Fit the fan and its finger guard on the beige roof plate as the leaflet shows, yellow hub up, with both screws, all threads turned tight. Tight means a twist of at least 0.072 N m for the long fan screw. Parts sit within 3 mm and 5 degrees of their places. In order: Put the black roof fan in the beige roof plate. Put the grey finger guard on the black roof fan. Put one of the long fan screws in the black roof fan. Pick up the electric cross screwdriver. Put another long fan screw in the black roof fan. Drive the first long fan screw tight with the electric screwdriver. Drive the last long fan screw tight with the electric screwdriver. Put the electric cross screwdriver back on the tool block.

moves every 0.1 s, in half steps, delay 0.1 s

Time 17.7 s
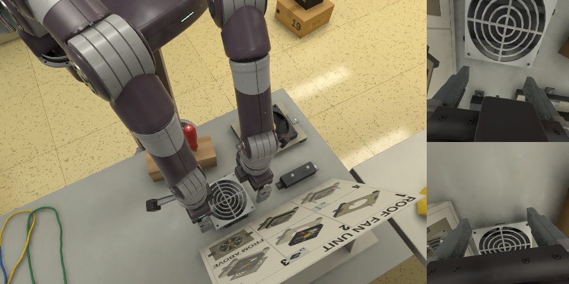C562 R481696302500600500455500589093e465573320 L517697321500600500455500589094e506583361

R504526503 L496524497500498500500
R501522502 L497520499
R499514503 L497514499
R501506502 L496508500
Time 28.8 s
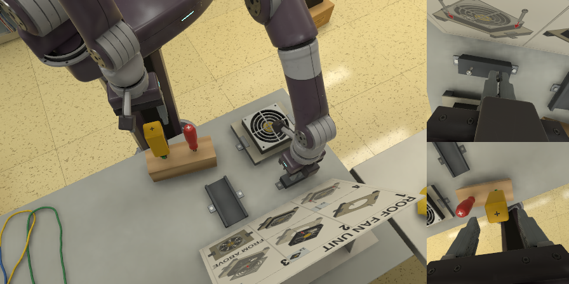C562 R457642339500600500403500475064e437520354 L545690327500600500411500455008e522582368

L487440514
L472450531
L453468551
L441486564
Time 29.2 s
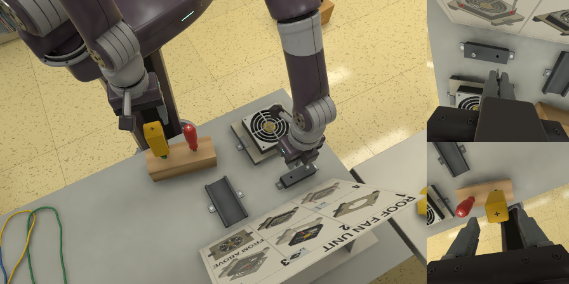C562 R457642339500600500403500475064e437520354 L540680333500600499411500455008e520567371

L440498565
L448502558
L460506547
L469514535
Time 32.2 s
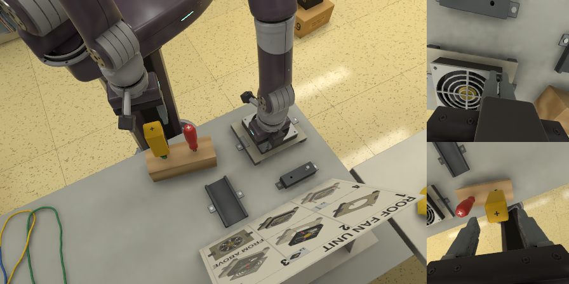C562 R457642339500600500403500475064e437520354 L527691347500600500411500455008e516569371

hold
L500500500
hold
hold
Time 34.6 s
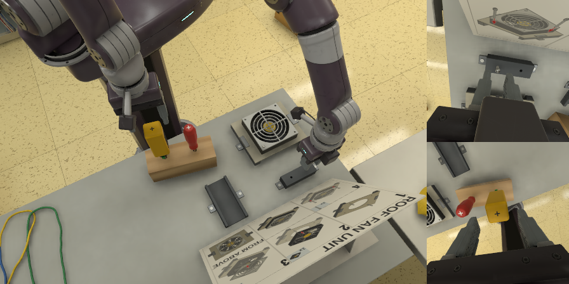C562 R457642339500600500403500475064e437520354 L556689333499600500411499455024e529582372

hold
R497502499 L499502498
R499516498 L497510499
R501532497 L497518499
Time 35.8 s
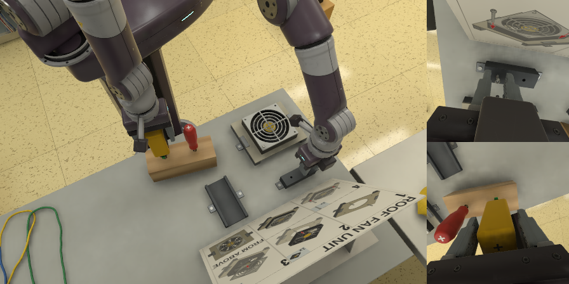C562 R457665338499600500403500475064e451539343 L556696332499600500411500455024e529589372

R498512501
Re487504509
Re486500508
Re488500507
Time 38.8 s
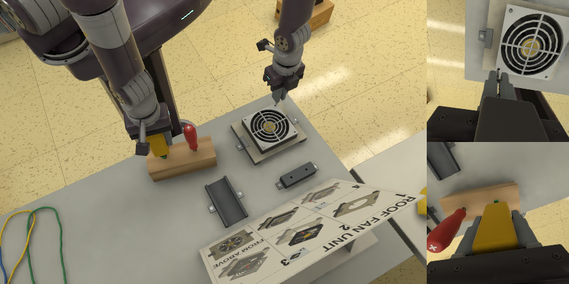C562 R457667338500600500403500475046e451540343 L539682383500600500411500455008e530555390

hold
hold
hold
L497502499
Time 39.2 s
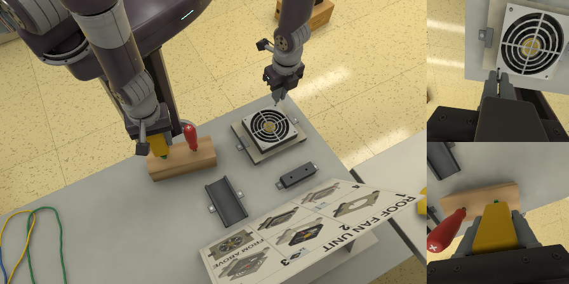C562 R457667338500600500403500475046e451540343 L538682382500600500410500455008e530555390

L495504498
L495504498
L497504499
L499504498
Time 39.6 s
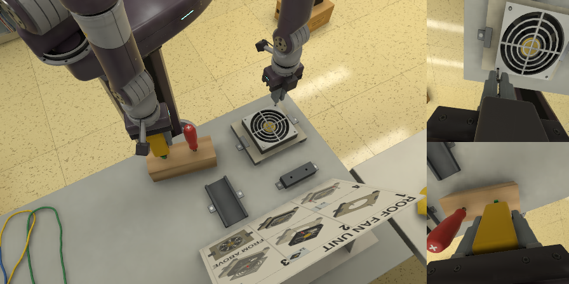C562 R457667338500600500403500475046e451540343 L538683382500600500410500456008e530556390

L499506498
L497508499
L498508501
L498508501
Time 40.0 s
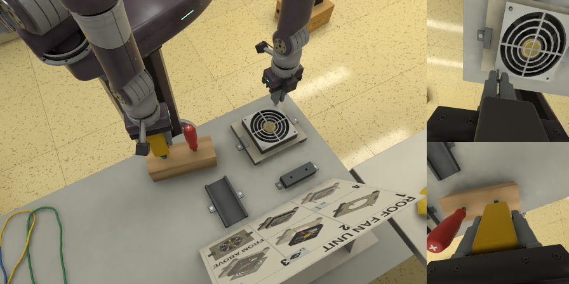C562 R457667338500600500403500475046e451540343 L538684382500600500410500455008e530558390

L497510499
L499510498
L499510498
L499510498
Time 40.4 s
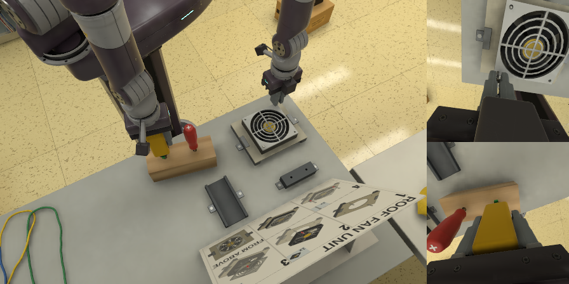C562 R457667338500600500403500475046e451540343 L538687382500600500410500456008e531560389

L497510499
L497510499
L497510499
L500510500
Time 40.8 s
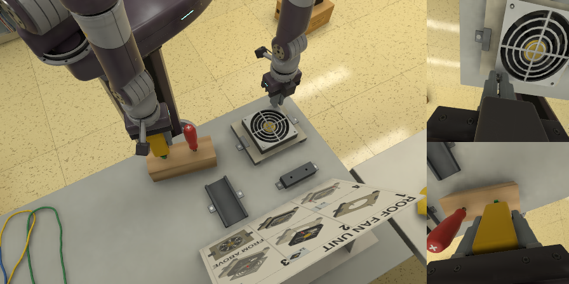C562 R457667338500600500403500475046e451540343 L538689382500600500410500455008e531563389

L500510500
L497508499
L497506499
hold
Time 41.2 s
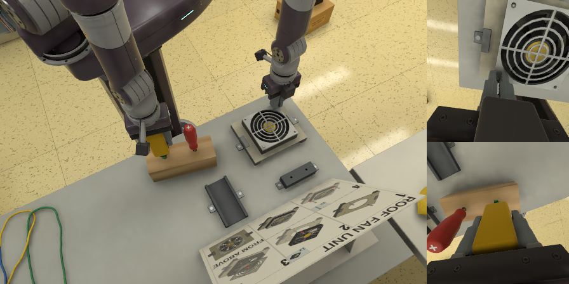C562 R457667338500600500403500475046e451540343 L538691382500600500411500455008e531565389

hold
hold
hold
hold
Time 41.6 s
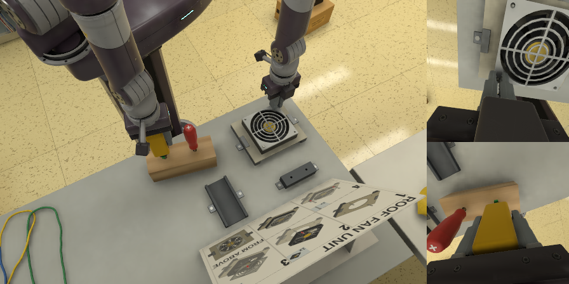C562 R457667338500600500403500475046e451540343 L538691382500600500410500455008e531565389

hold
hold
Re502500499 L498498501502500499512e491502509
Re504500498 Le488502511
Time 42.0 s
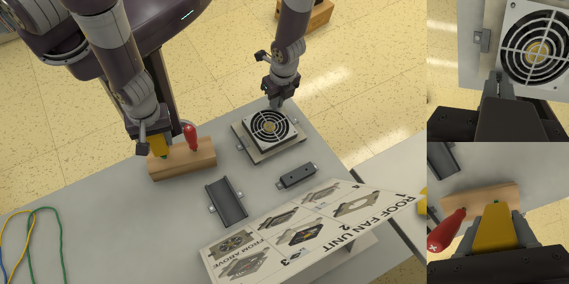C562 R457667338500600500403500475046e452540343 L538691382500600500411500455013e530565390

L500498500
hold
hold
hold
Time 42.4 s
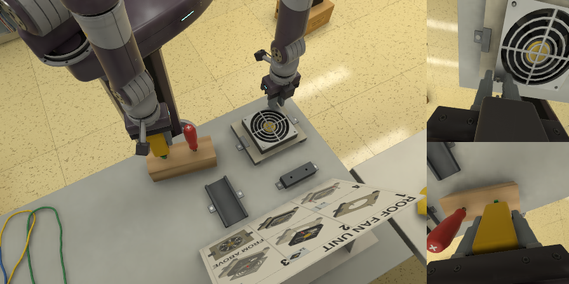C562 R457667338500600500403500475046e452540343 L538691383501600500410501455020e529565391

hold
hold
L498500496
hold
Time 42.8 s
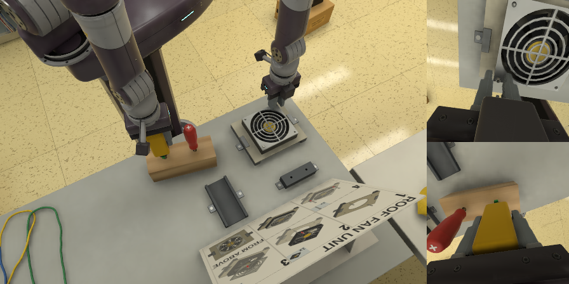C562 R457667338500600500403500475046e452540343 L538691383501600500410501455020e529565391

hold
hold
R497480499 L505472502
R497458499e483460514 L518448504e499474507
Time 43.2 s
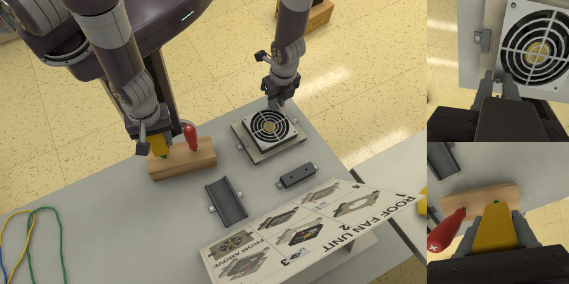C562 R457667338500600500403500475046e451539343 L538691382501600501410501455020e529563391

R497436499 L546448509
R499422498 L577462515
R511414494 L590472519
R527408487 L597472520500500500500
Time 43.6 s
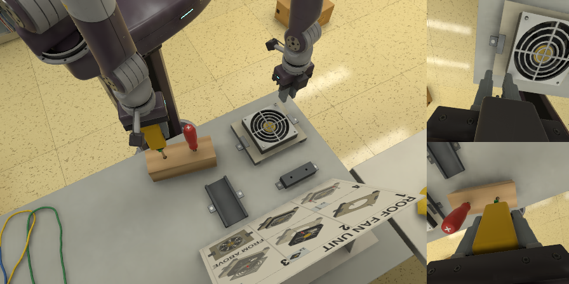C562 R457652338500600500403500475046e443525350 L550682385501600500410500456020e535557398

R553422476 L596472521
R576438463 L595474519
R589444458 L591474516
R593446458 L584476516
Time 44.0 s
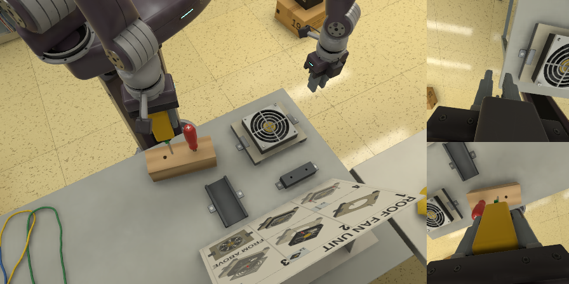C562 R470637333499600500403499475046e442520353 L571676389500600500410500455020e543557405

R597456470 L567480514500500500500
R600470482 L550484512
R603490501 L526490506
R601512518
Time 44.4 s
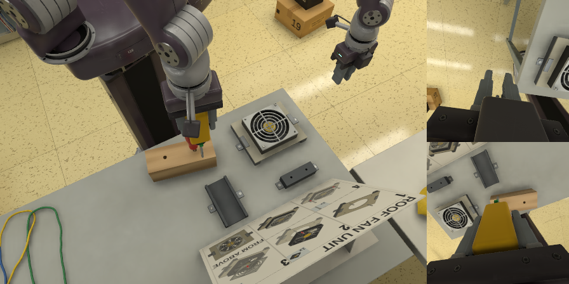C562 R492629327499600500403499475046e452523351 L584673391499600500410499455020e547558408

R593534536
R583546548500500496500 L497498499
R574554555
R567556557
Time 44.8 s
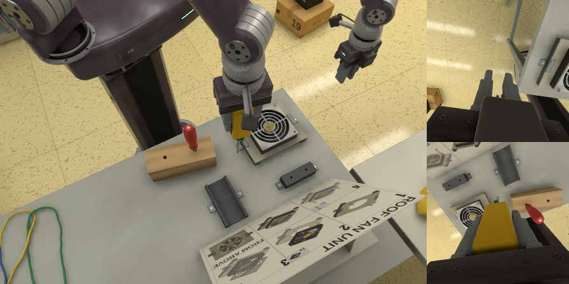C562 R511637335499600500403499475046e467532353 L585673391500600500410500456020e547558408

R557550551
R549544544
R533538532
R520534521
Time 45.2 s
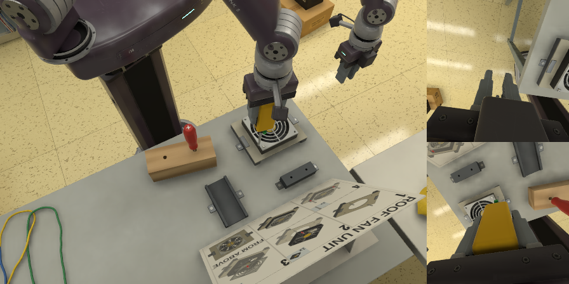C562 R524648345499600500403499475046e477542357 L585673391500600500410500455020e547558408

R508520510
R500506504
hold
hold
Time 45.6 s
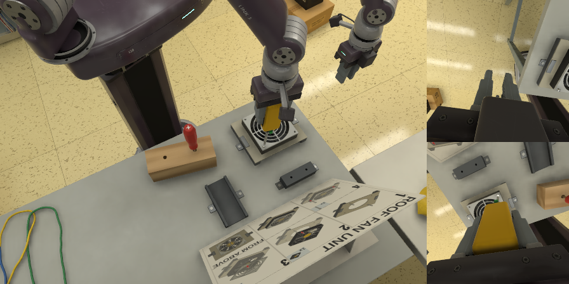C562 R526652347500600500403500475046e478545357 L584673391500600500410500455020e547558408

hold
hold
hold
R496496500
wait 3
R496502502
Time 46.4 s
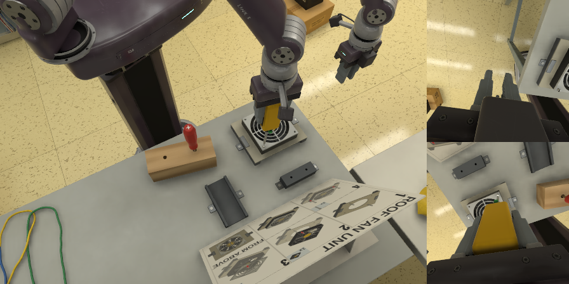C562 R526652347500600500403500475046e478544357 L584673391500600500410500455020e547558408

R496506502
R496508502
R497506499
hold
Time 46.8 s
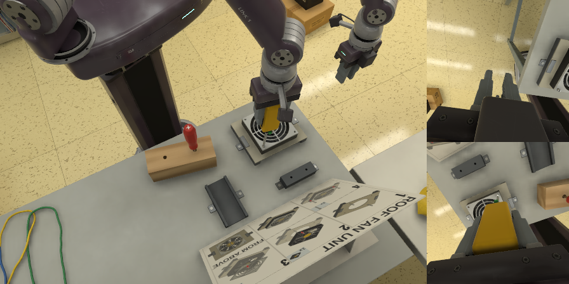C562 R526654347500600500403500475046e479546357 L585673391500600500410500455020e547558408

R496498500
hold
hold
R498498501
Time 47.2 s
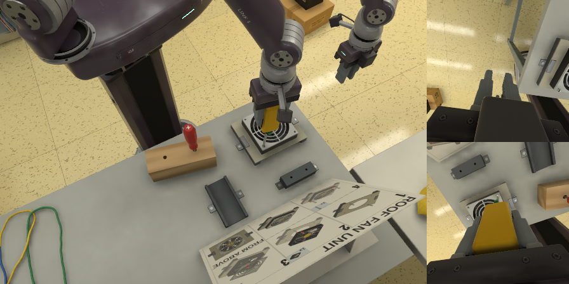C562 R526654347500600500403500475046e479546357 L584673391500600500410500455020e547558408

R497502499
R496506500
R496508500
hold
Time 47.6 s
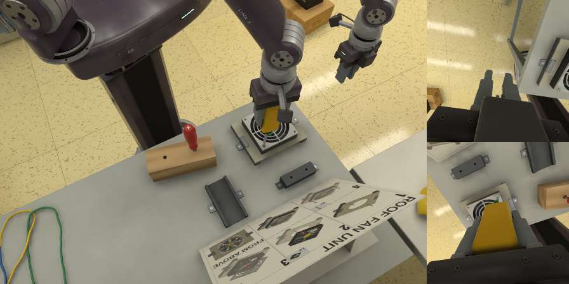C562 R526654347500600499403500475046e479546357 L584673391500600500410500455020e547558408

hold
R496506502
hold
hold
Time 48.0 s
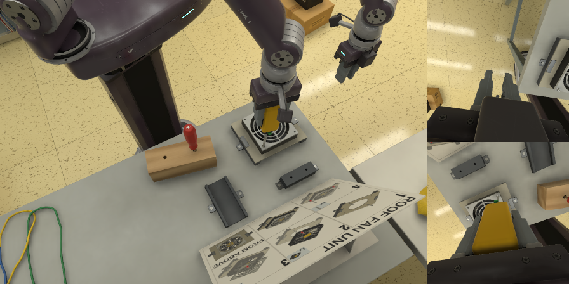C562 R526654347500600499403500475046e479546357 L584673392500600500410500455020e547558408

hold
R496506500
hold
R496506500
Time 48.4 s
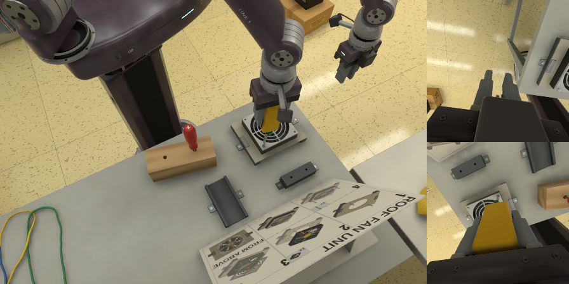C562 R526654347500600499403500475046e479546357 L584673391500600500410500455020e547558408

hold
hold
hold
R497506499
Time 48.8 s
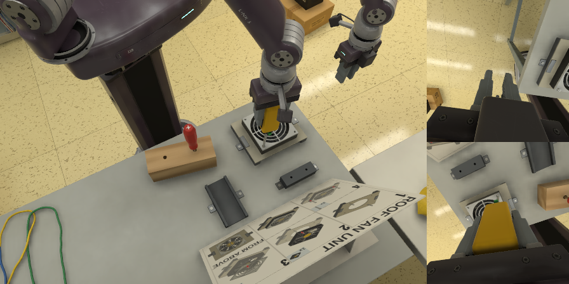C562 R526654347500600499403500475046e479546357 L584673391500600500410500455020e547558408

hold
R496508500
R496506500
hold
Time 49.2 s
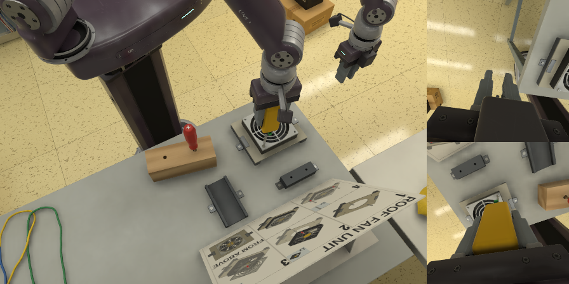C562 R526655347500600499403500475046e479546357 L584673392500600500410500455020e547558408

hold
hold
R496506500
hold
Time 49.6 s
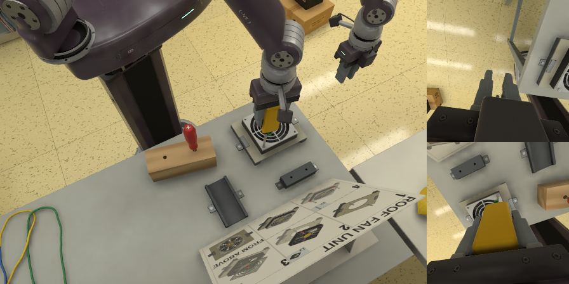C562 R526655347500600499403500475046e479546357 L584673391500600500410500455020e547558408

R496508500
hold
R496506500
hold
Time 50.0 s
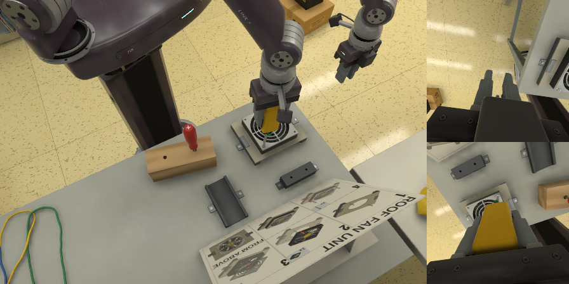C562 R526655347500600499403500475046e479547357 L584673392500600500410500455020e547558408

hold
R496506500
hold
hold
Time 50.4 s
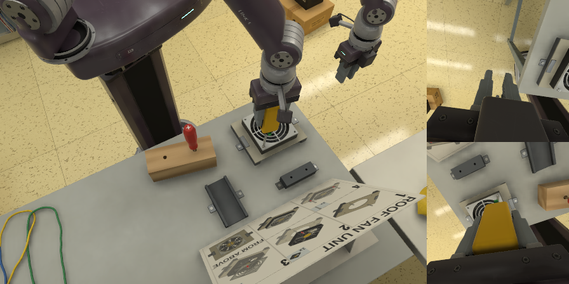C562 R526655347500600499403500475046e479547357 L584673391500600500410500455020e547558408

hold
R497508499
hold
R496506500
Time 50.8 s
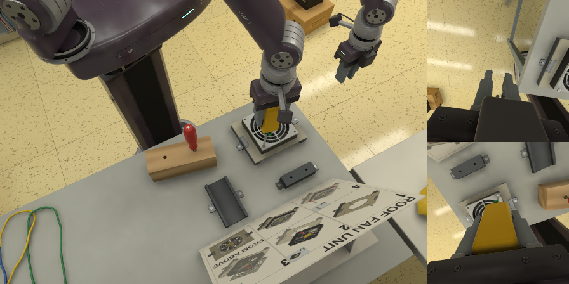C562 R526655347500600500403500475046e479547357 L584673392500600500410500455020e547558408

hold
hold
hold
hold
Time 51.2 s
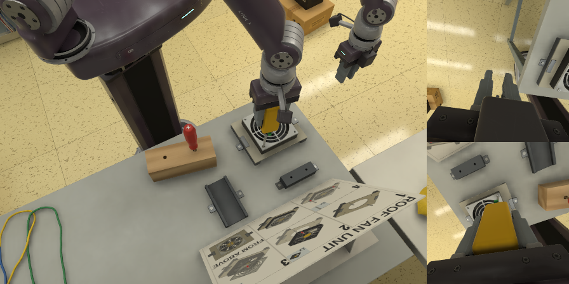C562 R526655347500600499403500475046e479547357 L584673391500600500410500455020e547558408

R496506500
hold
hold
R496508500
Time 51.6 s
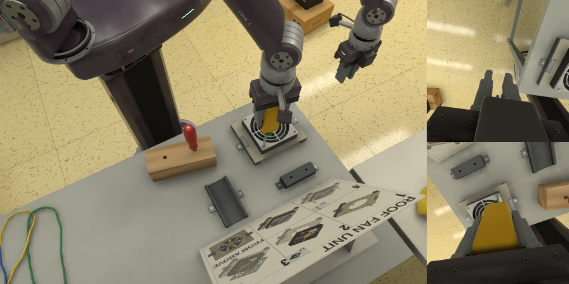C562 R526655347500600499403500475046e479547357 L584673392500600500410500455020e547558408

hold
R496506500
hold
hold
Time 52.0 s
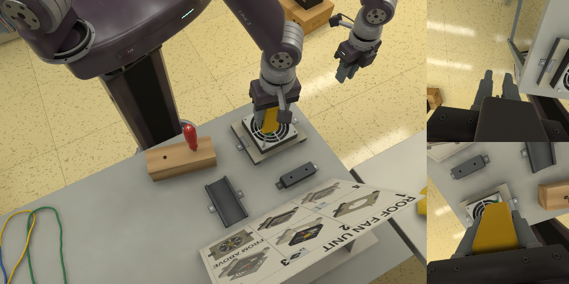C562 R526655347500600499403500475046e479547357 L584673392500600500410500455020e547558408

hold
hold
hold
R496506500
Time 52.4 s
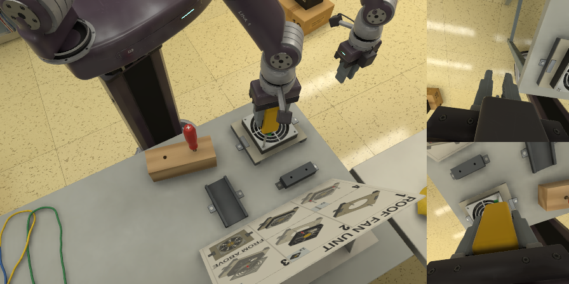C562 R526655347500600499403500475046e479547357 L584673391500600500410500455020e547558408

hold
hold
hold
hold
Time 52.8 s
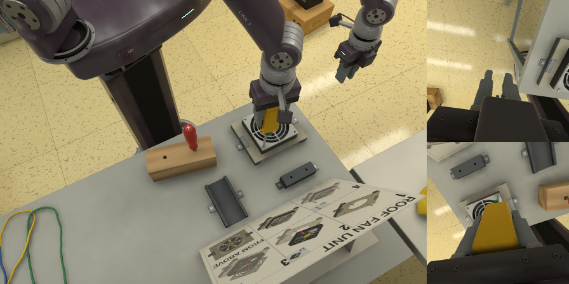C562 R526655347500600499403500474046e479547357 L584673392500600500410500455020e547558408

hold
R496506500
hold
hold
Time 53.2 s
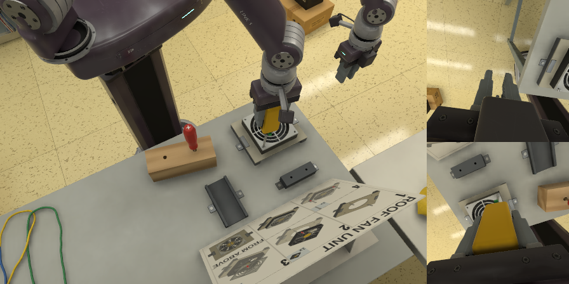C562 R526655347500600499404500473046e480547357 L584673392500600500410500455020e547558408

R496486500502502499500
R498466505500500500500
R506458528
R511470553
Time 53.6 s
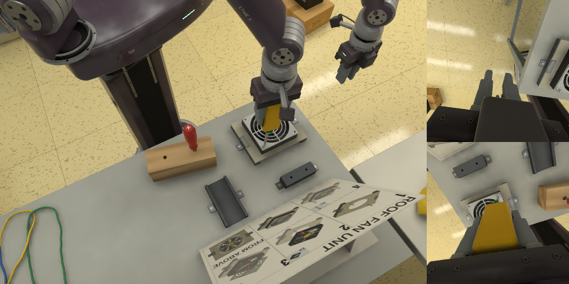C562 R527651349500600499404500473046e478544359 L585673391500600500410500455020e547558408

R517488573502502499500
R525496582
R526496586
R526496586502502499500
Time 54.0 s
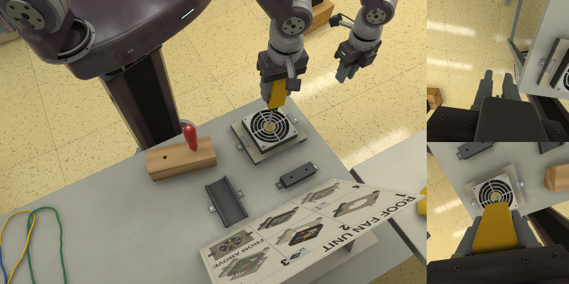C562 R532650366500600499403500474046e481545368 L585673391500600500410500455020e547558408

R521496580
R516498567
R513504548
R507512530
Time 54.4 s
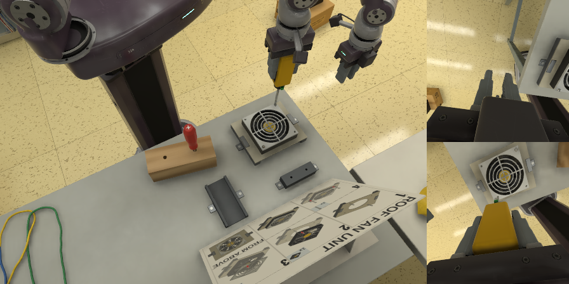C562 R536650379500600500403500475046e482547375 L584673391500600500410500455020e547558408

R502508517
hold
hold
hold
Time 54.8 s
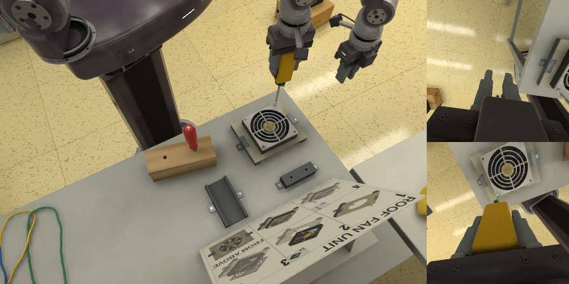C562 R537652383500600500403500475046e484550377 L585673391500600500410500455020e547558408

R496500497
R497506495
R497508495
R496508497
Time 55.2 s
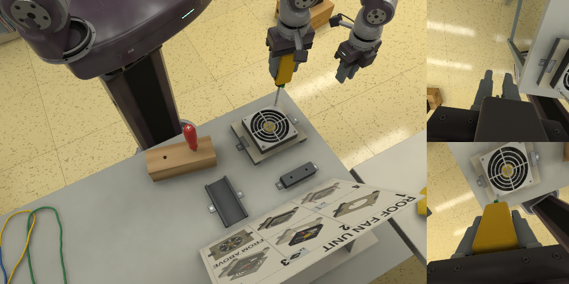C562 R537653382500600500403500475046e484551377 L585673391500600500410500455020e547558408

hold
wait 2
R496500500
R496504500
R497508499
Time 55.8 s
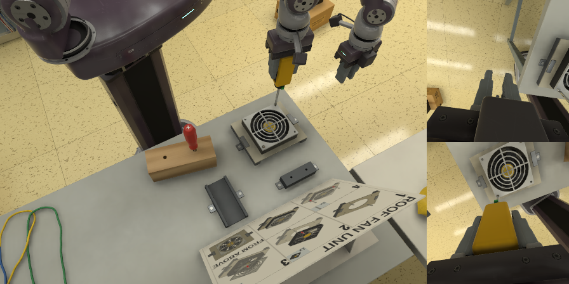C562 R537654382500600500403500475046e484551377 L584673391500600500410500455020e547558408

hold
hold
hold
hold
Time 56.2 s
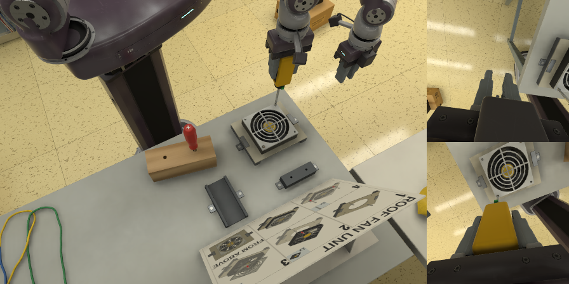C562 R537654382500600500403500475046e485552377 L584673392500600500410500455020e547558408

hold
R496506500
hold
hold
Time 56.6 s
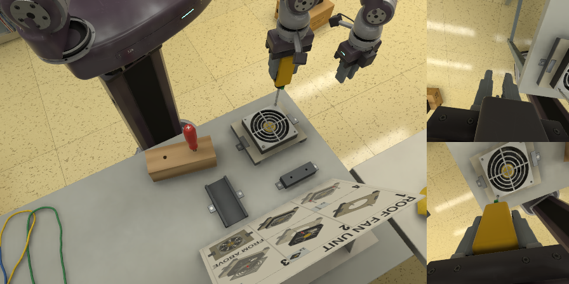C562 R537654382500600500403500475046e485552377 L584673392500600500410500455020e547558408

hold
R496506497
hold
R497506499
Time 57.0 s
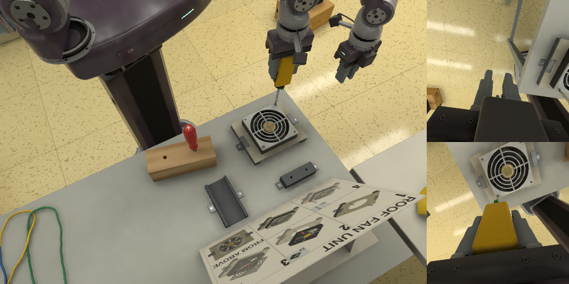C562 R537654382500600500403500475046e485552377 L584673392500600500410500455020e547558408

hold
hold
hold
R496508497
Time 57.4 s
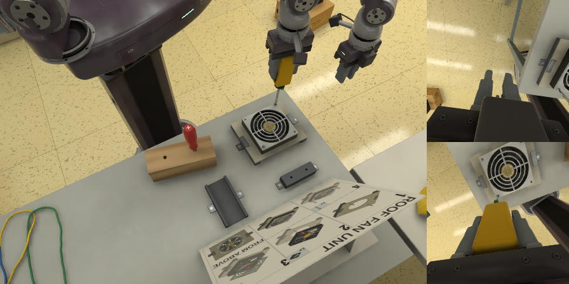C562 R537655382500600500403500475046e485552377 L584673392500600500410500455020e547558408

hold
R496506500
hold
R497506499
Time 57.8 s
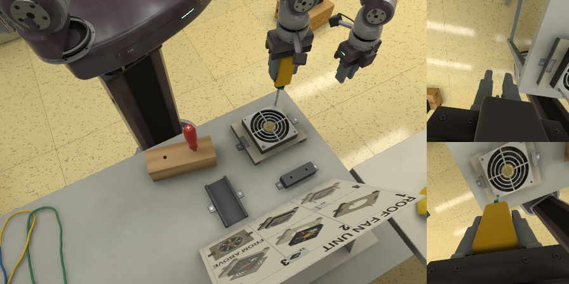C562 R537655382500600500403500475046e485552377 L584673392500600500410500455020e547558408

hold
hold
hold
R496508500
